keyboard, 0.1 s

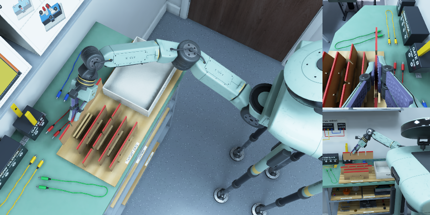R -261 1298 487, -32 74 -59, -88 0 47, 3. Base. Camera 1489, 5 93 38, 100 -5 0

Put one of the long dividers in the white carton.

> d15 r2 w17 x3
